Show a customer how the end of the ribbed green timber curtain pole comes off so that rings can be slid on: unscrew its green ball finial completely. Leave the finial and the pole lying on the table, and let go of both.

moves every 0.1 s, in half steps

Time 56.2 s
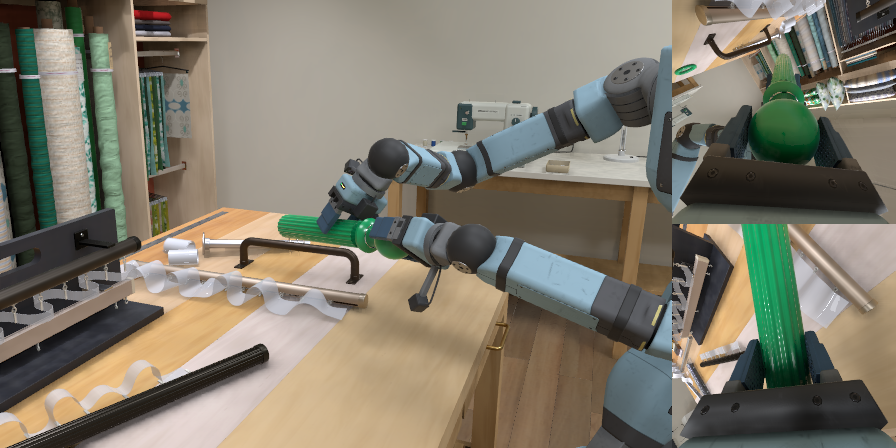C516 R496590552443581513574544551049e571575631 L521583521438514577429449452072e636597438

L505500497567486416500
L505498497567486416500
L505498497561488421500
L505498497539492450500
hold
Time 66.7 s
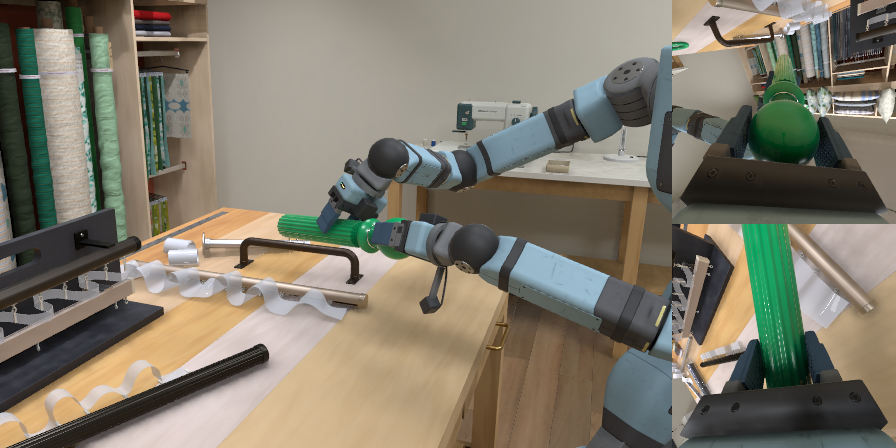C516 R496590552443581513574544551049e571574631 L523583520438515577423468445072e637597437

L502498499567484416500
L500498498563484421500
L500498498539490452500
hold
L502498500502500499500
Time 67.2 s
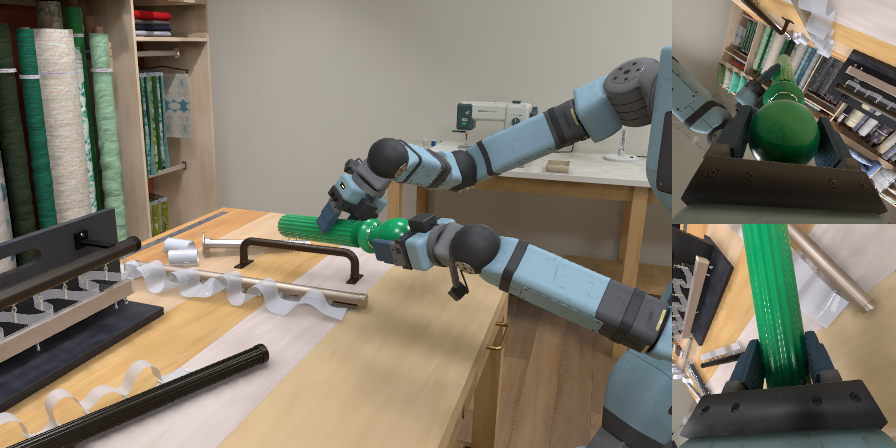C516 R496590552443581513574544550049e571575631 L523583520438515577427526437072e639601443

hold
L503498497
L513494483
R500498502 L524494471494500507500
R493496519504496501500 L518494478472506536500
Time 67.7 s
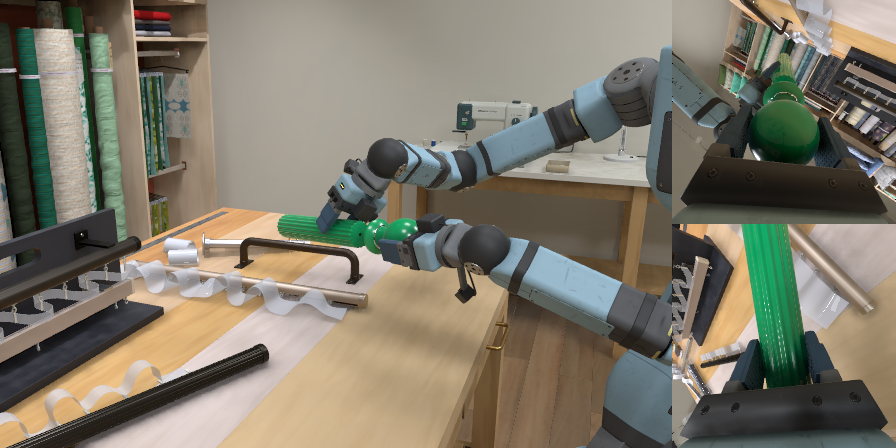C516 R496590553443581513574544550049e571574631 L525582517438515577427523436072e641602439

R486494540506492500500 L508496492448514567500
R477492560509490498500 L500498500436516581500
R471492573511488497500 L500500502433516584500
R467490582513484497500 L500500500433516584500
R465490588516480496500 L502498499434516582500
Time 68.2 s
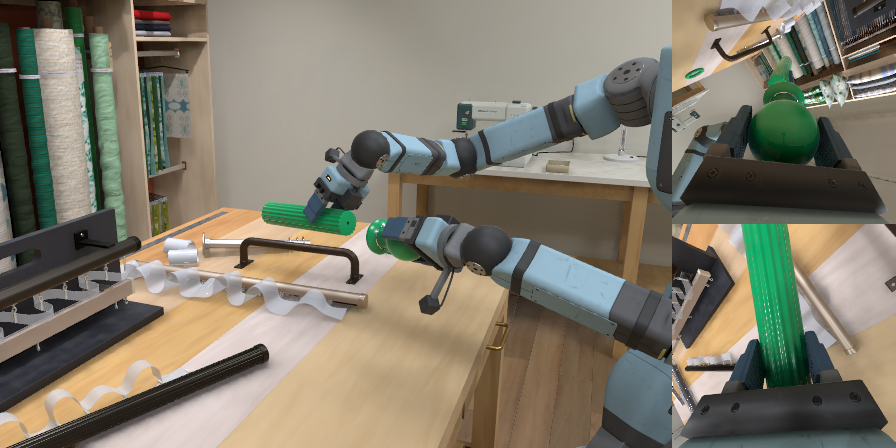C516 R488588572444582514568536564049e574568642 L526582516438515577439429465072e639597430

R464494594517480496500 L502498499433516584500
R462500594519478497500 L500500500433518584500
R464510592520476495500 L500498500435518585500
R465520588520476495500 L500500500436516583500
R470534579522474495500 L500498500435516585500
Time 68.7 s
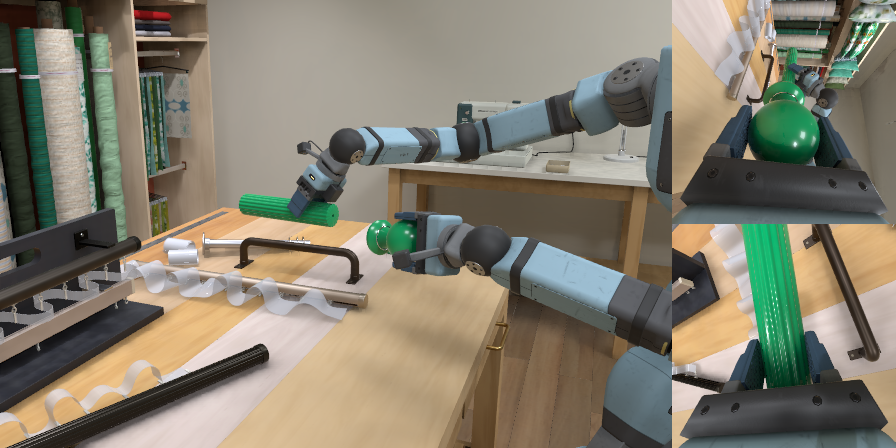C516 R478591595445582516554521581049e579561653 L526582516438515577504402522072e636592424

R474548570522474495500 L502498500433516584500
R480568557520476495500 L500500498433516584500
R483582543518478494500 L500502498437514577500
R489590526516482496500 L494510490456506551500
R496590516511488499500 L488520483472498522500
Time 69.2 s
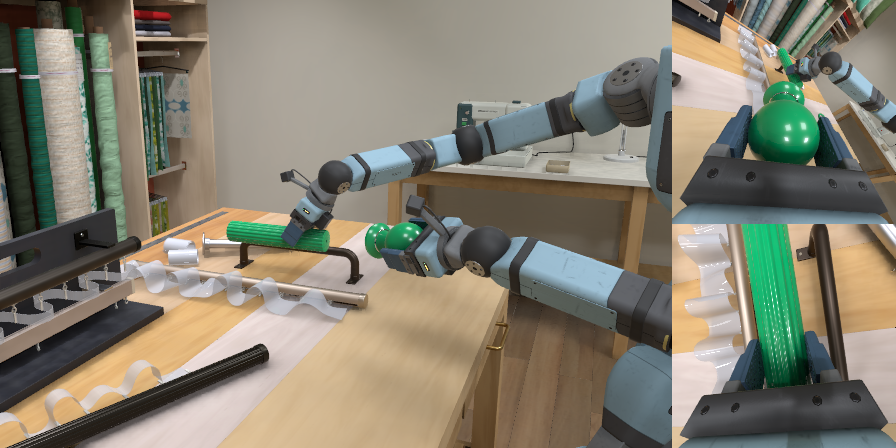C516 R472610609446582518535503594049e581562655 L526583515437516576563453562072e634587420

R500582506506494500500 L485530480477492509500
R500570500e498520485 L485538480475488508500
R502560499 L487546478473486510500
R502546500 L487554478469486509500
R502534499 L486562480469486509500
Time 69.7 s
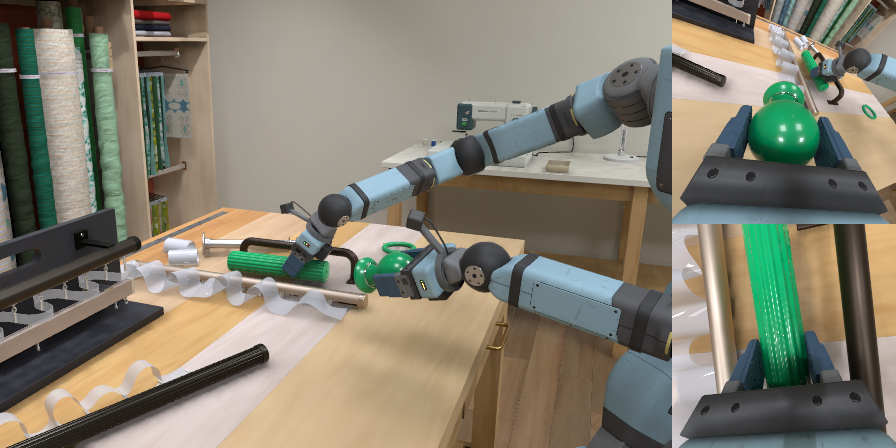C516 R472631610446582519532500595049e581568651 L521597508427530561558480579072e635589420

R502522500 L486572482471486509500
R502510499 L490584483473486510500e520540534
L491590485477488509500
R500504498 L494584490486494505500
L498574493
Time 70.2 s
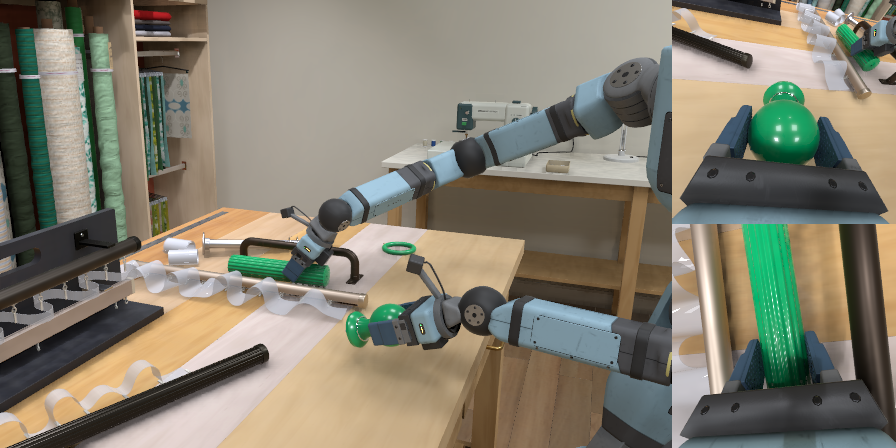C516 R472632610446582519532500595049e581570650 L518619505420535548551500586072e640598429

L499562498
L498550500
L500536500
L500528498
hold
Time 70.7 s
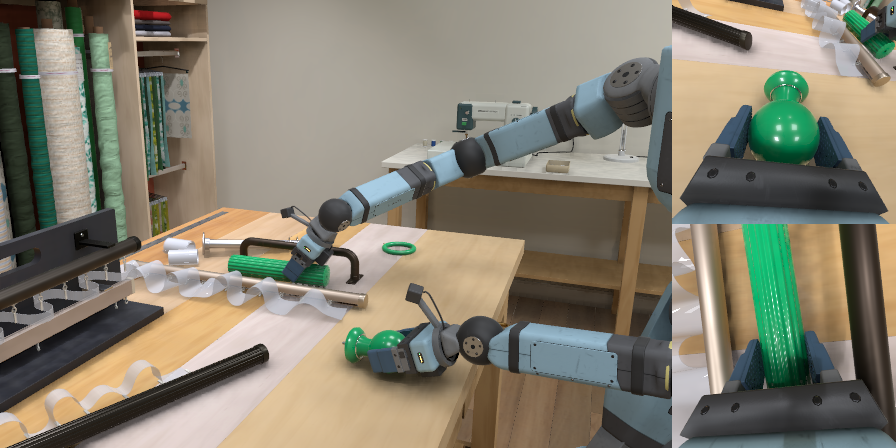C516 R472632610446582519532500595049e581570650 L518629504420535548551499586072e641600432

hold
R500500500 L498500500
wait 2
L500500500
R498502500500500500518 L500502500500500500522
hold
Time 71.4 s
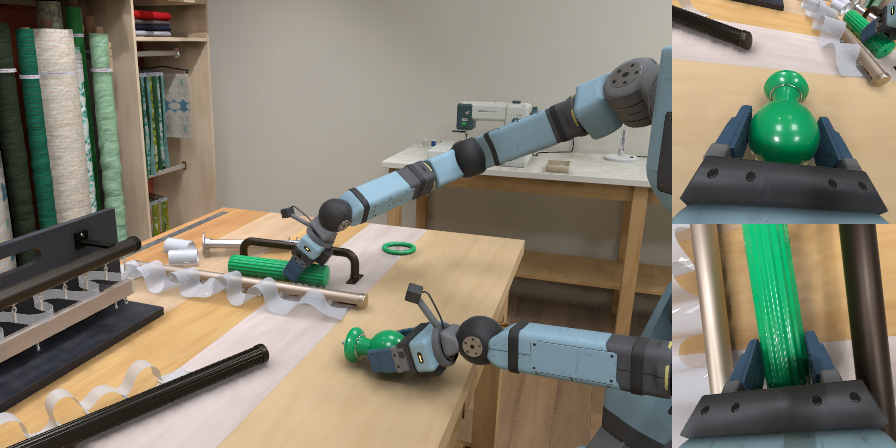C516 R472632610446582519532500595050e581570650 L518629504420535548551499586078e641600432

hold
hold
R500498500 L500498500
R502486500 L510494494
R502470500 L522488487498498500500
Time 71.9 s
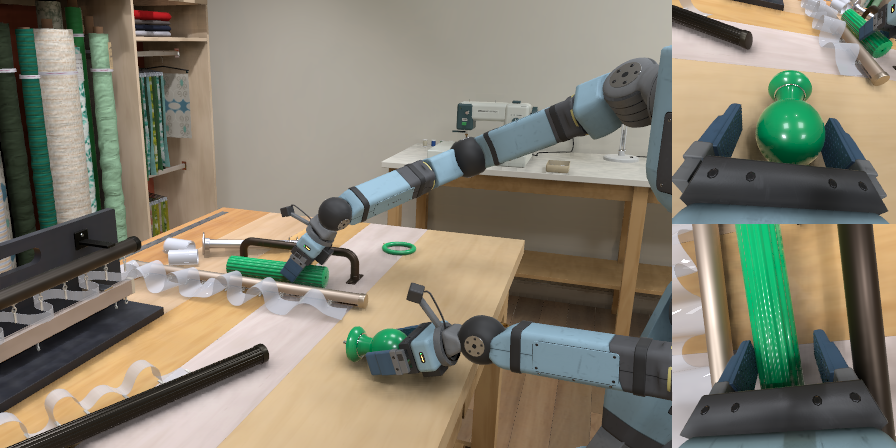C516 R472631610446582519532500595067e581569650 L519629503420536548551500586094e641600431

R505452497 L534478480
R511438497 L539466477
R518428494 L542456473
R523424491 L541448475
R525428492 L538450479e525500459
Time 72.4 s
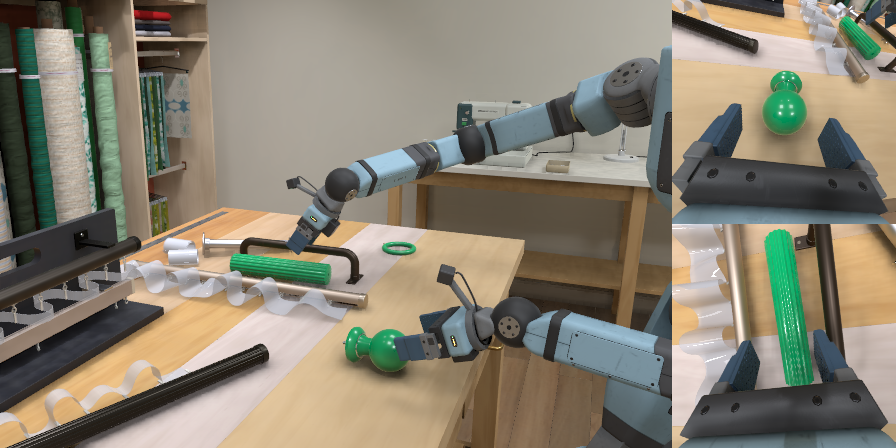C516 R476612608446582518532500595067e582563656 L531618497419536547550500587094e652605423

R525436492 L534454482e518496461
R523448491 L527460484e516496471
R518460492 L520466486e512498478
R511476497500500500500 L512478493e507498487
Le503498497
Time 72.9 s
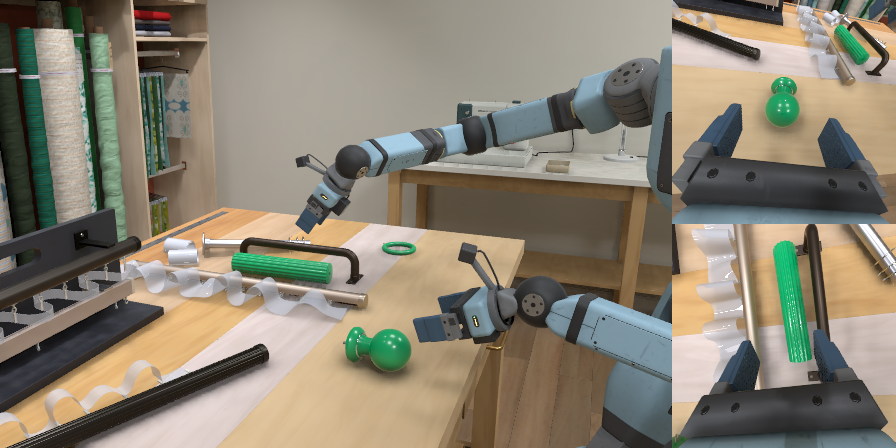C516 R482601607446582519532500595067e584557661 L537609494419536547550500586094e656604415

hold
hold
R500500500 L500500500
hold
hold
hold
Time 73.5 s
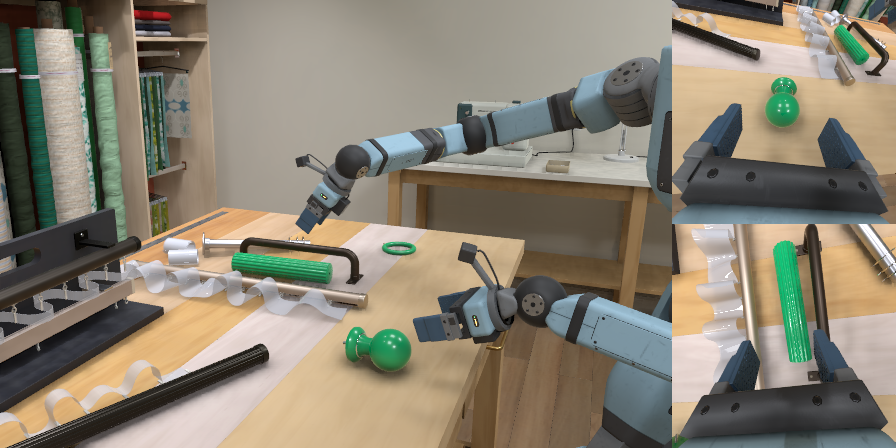C516 R482601607446582519532500595067e584557661 L536609494419536547550500586094e656604416

hold
hold
hold
hold
hold
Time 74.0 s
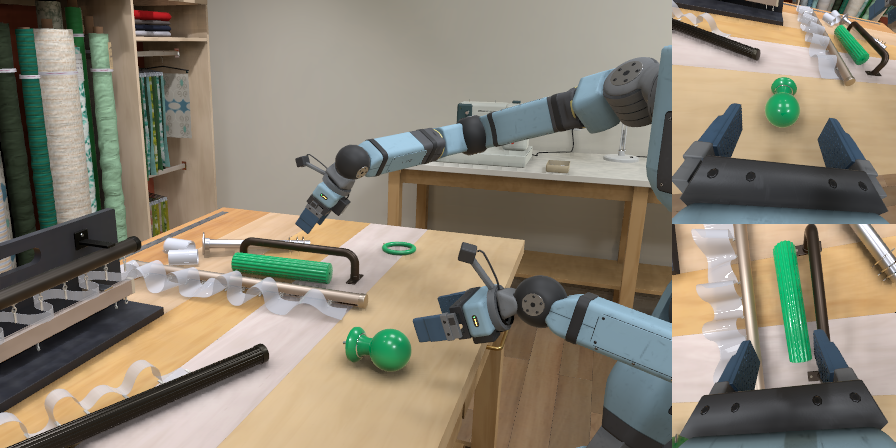C516 R481601607446582519532500595067e584557661 L536609494419536547550500586094e656604415

done
